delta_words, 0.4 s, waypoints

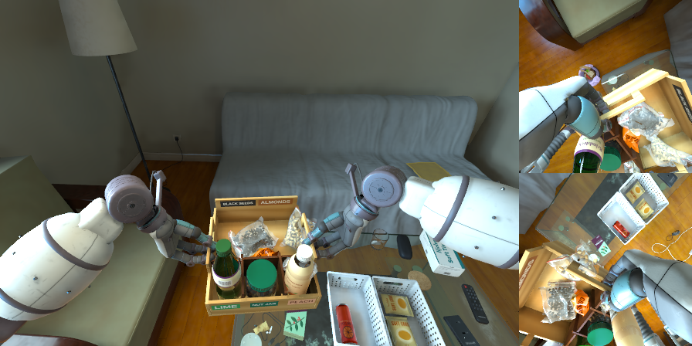R 136 538 412, -88 48 -8, 48 88 2, 4, tips 20 52 151, 29 75 154, 5 78 154. L -130 535 394, 88 47 6, 47 -88 4, 6, tips 22 -49 152, 31 -74 153, 7 -76 153. Base. Head 8 36. Camera 1541, 0 59 81, 100 0 0

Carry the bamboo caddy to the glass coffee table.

R right 5 up 6 tipaway 0 close 4t507526488i500481493m500487495 L left 4 up 6 near 1 tipaway 0 close 5t504475490i499521491m499514493 B523486506
